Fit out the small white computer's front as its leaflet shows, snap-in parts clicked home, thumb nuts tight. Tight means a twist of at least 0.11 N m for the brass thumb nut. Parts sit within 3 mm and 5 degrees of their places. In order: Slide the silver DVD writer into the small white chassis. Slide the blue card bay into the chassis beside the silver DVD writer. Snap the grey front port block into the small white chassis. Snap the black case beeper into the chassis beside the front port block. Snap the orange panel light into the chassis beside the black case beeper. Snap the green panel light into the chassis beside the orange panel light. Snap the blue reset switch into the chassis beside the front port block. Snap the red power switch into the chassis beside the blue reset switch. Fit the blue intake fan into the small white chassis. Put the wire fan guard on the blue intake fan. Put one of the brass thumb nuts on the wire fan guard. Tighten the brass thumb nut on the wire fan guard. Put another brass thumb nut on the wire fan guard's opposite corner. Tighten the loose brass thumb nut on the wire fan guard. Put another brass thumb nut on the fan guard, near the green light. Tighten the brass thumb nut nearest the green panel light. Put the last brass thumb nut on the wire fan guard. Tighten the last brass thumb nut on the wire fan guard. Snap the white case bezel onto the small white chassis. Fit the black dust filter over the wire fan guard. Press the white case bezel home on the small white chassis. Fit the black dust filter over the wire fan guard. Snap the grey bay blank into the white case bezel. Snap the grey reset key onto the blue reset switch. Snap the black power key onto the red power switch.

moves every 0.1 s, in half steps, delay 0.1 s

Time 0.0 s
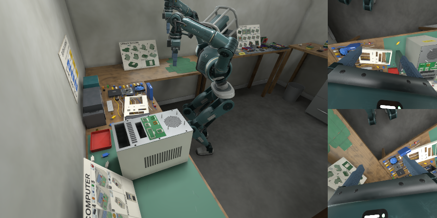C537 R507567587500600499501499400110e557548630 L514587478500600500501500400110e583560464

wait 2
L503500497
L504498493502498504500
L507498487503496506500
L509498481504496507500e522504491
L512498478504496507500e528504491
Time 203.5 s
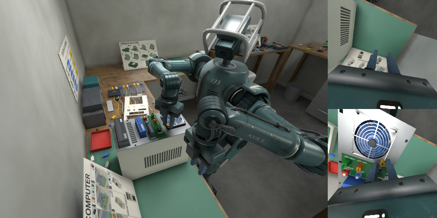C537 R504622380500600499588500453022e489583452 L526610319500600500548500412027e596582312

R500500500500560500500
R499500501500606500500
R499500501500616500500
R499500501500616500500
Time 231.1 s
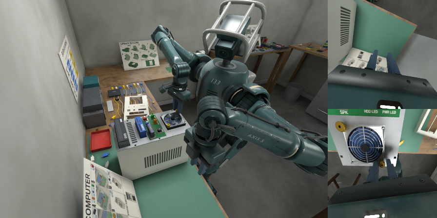C537 R516622407499600500433500574023e494551476 L526610319500600500548500412027e596582312

R500500500500386500500
R501500499500386500500
R501500499501386499500e480534495
R500500500501386499500
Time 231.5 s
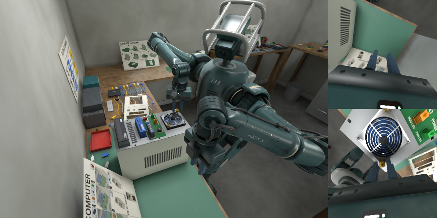C537 R516622407499600500400499502023e488559475 L526610319500600500548500412027e596582312

R500500500500384500500
R500500500500384500500
R500500500500384500500e487530493
R500500500500386500500
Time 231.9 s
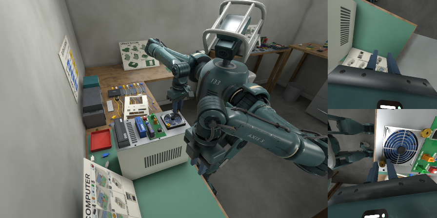C537 R516622407499600500431499428023e485567474 L526610319500600500548500412027e596582312

R500500500500386500500
R501500501500386500500
R501500499500384500500
R501500499501384501500e494524492
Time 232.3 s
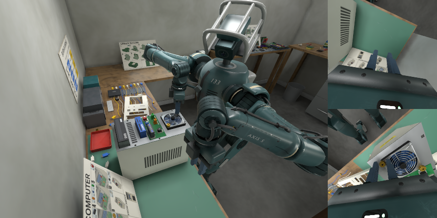C537 R516622407500600499505499400023e482573473 L526610319500600500548500412027e596582312

R500500500501386501500
R500500500500400500488
R500502500500476500500
R500502500500562500500
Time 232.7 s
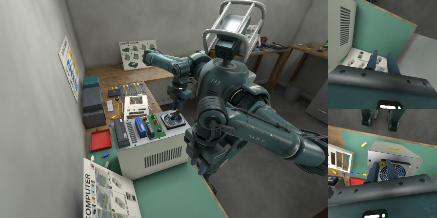C537 R516622407500600499575500434019e481579472 L526610319500600500548500412027e596582312

R500502500500608500500e507470507
R500502500500616500500
R500502500500616500494
R500502500500618500500
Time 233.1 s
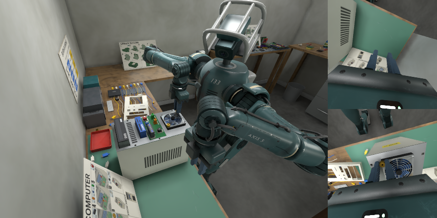C537 R516622407499600500525500403016e482574473 L526610319500600500548500412027e596582312

R500502500500618500500e512466508
R500502500500616500500
R500502500500616500500
R500502500500616500500
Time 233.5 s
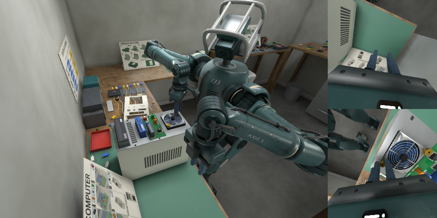C537 R516622407499600500445500416016e484568474 L526610319500600500548500412027e596582312

R500502500500618500500e517464508
R500502500499618501500
R499502501499616501500
R499502501500616500500
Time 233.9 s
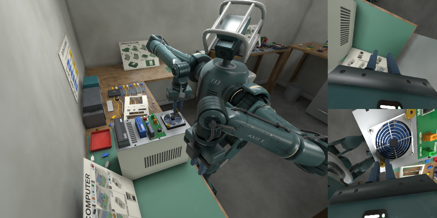C537 R516622407500600500401500485016e488561475 L526610319500600500548500412027e596582312

R499502501500616500500e527460503
R499502501501616501500
R499502501501616501500
R499502501501616501500
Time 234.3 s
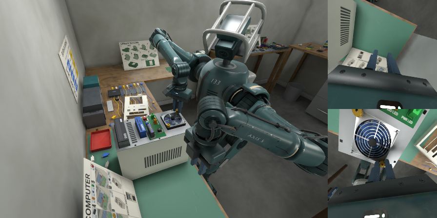C537 R516622406500600500422500563016e493553476 L526610319500600500548500412027e596582312

R499502501501616501500
R499502501500618503500
R499502501500618503500
R497502503501616501500e549458494
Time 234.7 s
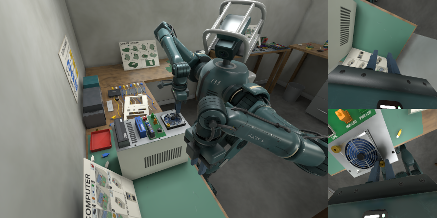C537 R516622406500600500494500600016e499546476 L526610319500600500548500412027e596582312

R497502503500616500500
R497504503501616501500
R497504503501616501500
R497504503501608501500
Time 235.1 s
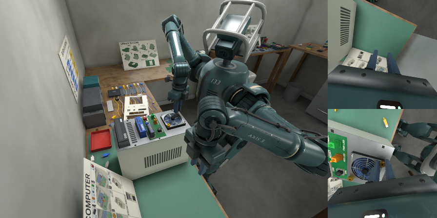C537 R517622406500600499570500571016e510537475 L526610319500600500548500412027e596582312

R497502503501570501500
R497502503501528501500
hold
hold
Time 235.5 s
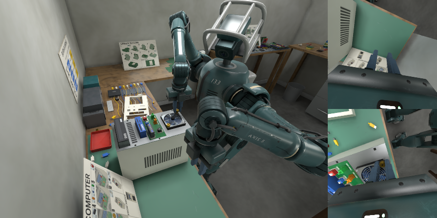C537 R517622406500600499596500527016e517533473 L526610319500600500548500412027e596582312

R500500500500500500500
hold
hold
hold
R499502501501452501510
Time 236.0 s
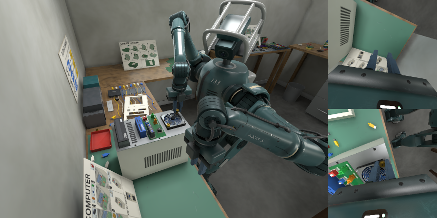C537 R517622406500600499597500526016e517533473 L526610319500600500548500412027e596582312

R497502503501406501507
R499502501500384500500
R500500500500382500500
R501500499501382499500
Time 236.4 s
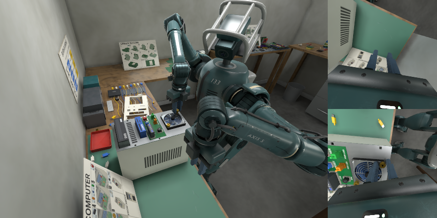C537 R516622407500600500570500571023e510537475 L526610319500600500548500412027e596582312

R500500500501384499500
R500500500500384500500
R500500500500384500500
R501500499500384500500
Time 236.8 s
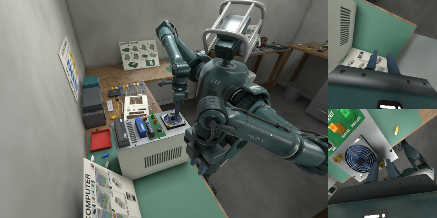C537 R516622407499600500494500600023e499545476 L526610319500600500548500412027e596582312

R501500499501384499500
R500500500501384499500e472534498
R500500500500384500500
R500500500500384500500
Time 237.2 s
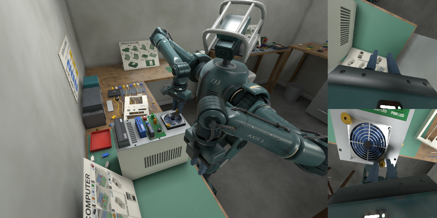C537 R516622407500600500422499563023e492554476 L526610319500600500548500412027e596582312

R500500500500384500500
R500500500500384500500
R501500499501382499500
R501500499501384499500e486532495
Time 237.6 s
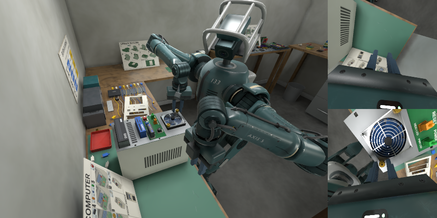C537 R516622407499600500401499485023e487561475 L526610319500600500548500412027e596582312

R501500499500384500500
R500500500500384500500
R501500501500384500500
R500500500500384500500
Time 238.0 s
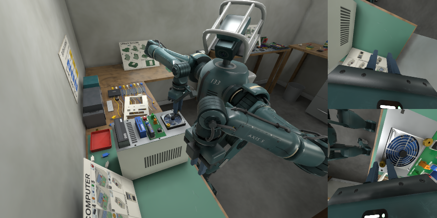C537 R516622407499600500445499417023e484569474 L526610319500600500548500412027e596582312

R500500500500382500500e491528492
R500500500501384499500
R500500500500384500500
R501500499500384500500
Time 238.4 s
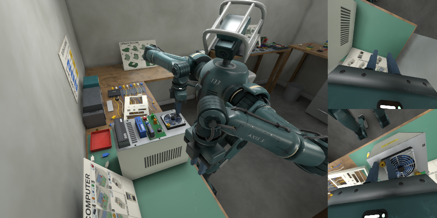C537 R516622407500600500525500403023e482575473 L526610319500600500548500412027e596582312

R500500500501398501488
R500500500501476501500e501498499
R500502500500560500500
R500502500500608500500
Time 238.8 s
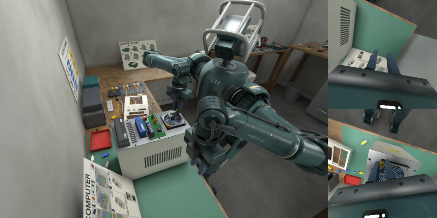C537 R516622407500600500574500433016e481579471 L526610319500600500548500412027e596582312

R500502500500616500500
R500502500500616500494
R500502500500618500500e509468508
R500502500500618500500
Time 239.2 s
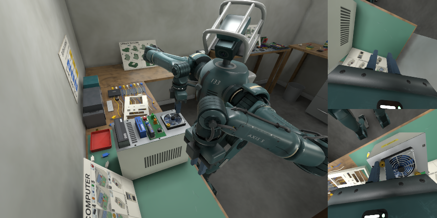C537 R516622407500600500505500400016e482574473 L526610319500600500548500412027e596582312

R500502500500616500500
R499502501500616500500e514466508
R499502501500616500500
R499502501500618500500
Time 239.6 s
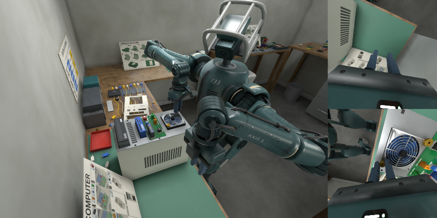C537 R516622407500600500429500429016e485567474 L526610319500600500548500412027e596582312

R499502501501618501500
R499502501501616501500
R499502501501616501500e524460503
R500502503500616503500
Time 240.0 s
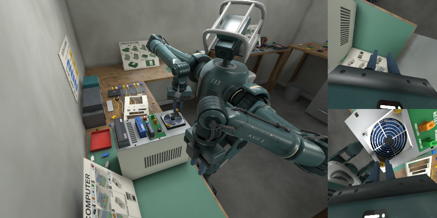C537 R516622406500600500400500505016e488560475 L526610319500600500548500412027e596582312

R500502503500616503500
R500502503501616501500
R500502503500618500500
R499502501500618500500e537458499
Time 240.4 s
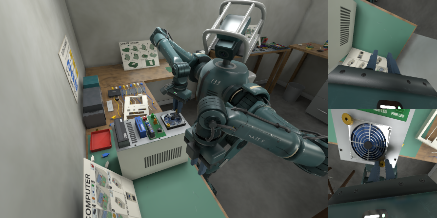C537 R516622406500600500437500577016e493552476 L526610319500600500548500412027e596582312

R499502501501616501500
R499502501501616501500
R497502503501616501500
R499502501500616500500
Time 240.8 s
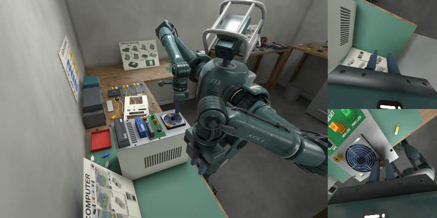C537 R516622406500600500515500599015e501544476 L526610319500600500548500412027e596582312

R497502503501616501500
R497502503501616501504
R497502503500608503500
R497502503500570503500
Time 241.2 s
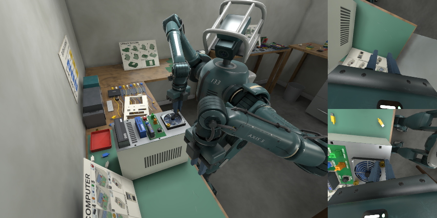C537 R517622406500600500583500556015e511537475 L526610319500600500548500412027e596582312

R497502503501528501500
hold
hold
hold
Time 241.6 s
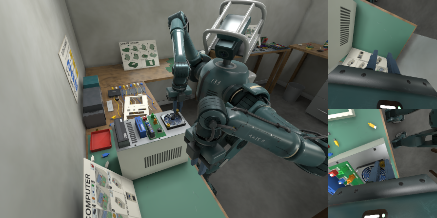C537 R517622406500600499596500526015e516534474 L526610319500600500548500412027e596582312

hold
R500500500500500500500
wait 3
R499502501501454501510
R497502503501410501508
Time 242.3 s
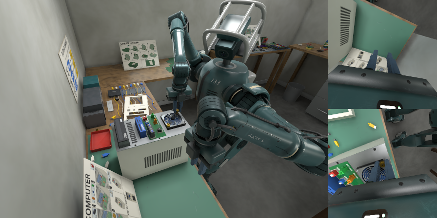C537 R517622406500600499597500526015e516534474 L526610319500600500548500412027e596582312

R499502501501392499500
R500500500501392499500
R501500499500392500500
R501500499500390500500
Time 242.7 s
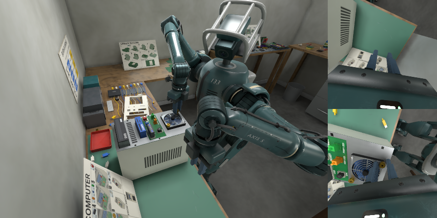C537 R516622407500600500558500581023e506540475 L526610319500600500548500412027e596582312

R500500500500390500500
R500500500500392500500
R500500500501392499500
R500500500501392499500
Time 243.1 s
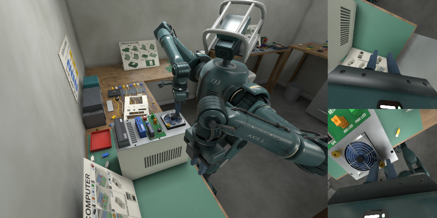C537 R516622407499600500484500599023e497547476 L526610319500600500548500412027e596582312

R500500500500392500500
R500500500500392500500e476530499
R501500499500392500500
R501500499500390500500
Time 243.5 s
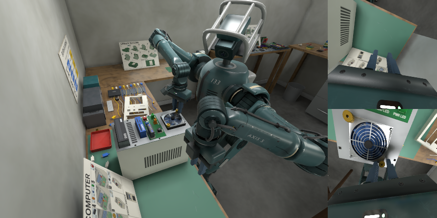C537 R516622407499600500419499559023e491555476 L526610319500600500548500412027e596582312

R500500500501390499500
R500500500501392499500
R500500500500392500500e484530496
R500500500500392500500
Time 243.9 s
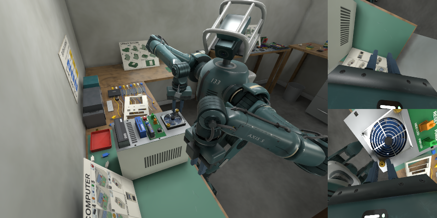C537 R516622407500600500401500485023e486563475 L526610319500600500548500412027e596582312

R500500500500392500500
R500500500500392500500
R500500500500390500500
R501500499500390500500e493524493
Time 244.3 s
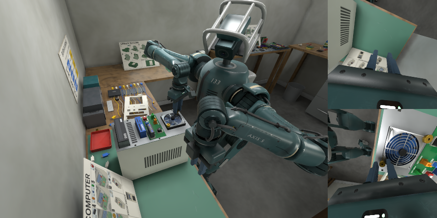C537 R516622407499600500440499420023e484569474 L526610319500600500548500412027e596582312

R501500499500392500500
R500500500501392501500
R500500500501392501500
R500500500501392499500
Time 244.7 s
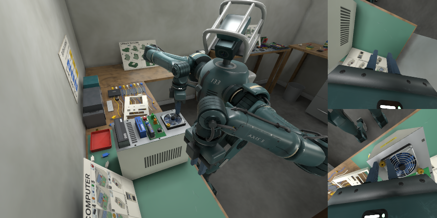C537 R516622407499600499513499401023e482575473 L526610319500600500548500412027e596582312

R500500500501390499500
R500500500500406500488
R500500500500480500500
R500500500500562500500e506478503
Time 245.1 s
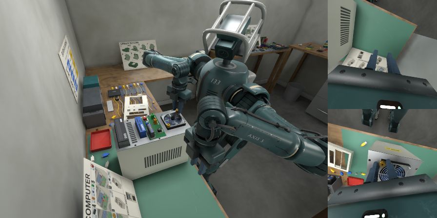C537 R516622407500600500577500436020e480580471 L526610319500600500548500412027e596582312

R501500501500608500500
R500500500500618500500
R500500500500618500494
R500500500500616500500
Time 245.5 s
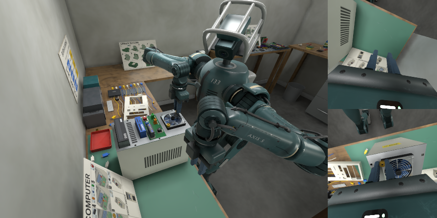C537 R516622407500600500528500404016e481576472 L526610319500600500548500412027e596582312

R500502500500616500500e512466508
R500502500500616500500
R500502500500618500500
R500502500500618500500
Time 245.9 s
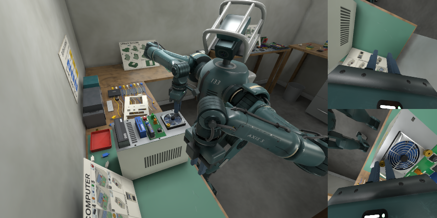C537 R516622407500600500448500415015e484569474 L526610319500600500548500412027e596582312

R500502500500616500500
R500502500500616500500
R500502500501616501500e520460505
R500502500501618501500
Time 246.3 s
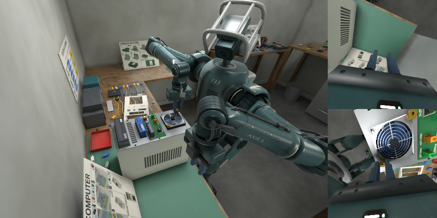C537 R516622407500600500402500482015e486563475 L526610319500600500548500412027e596582312

R499502501501616501500
R499502501499616501500
R499502501499616501500
R499502501501616501500e534458502
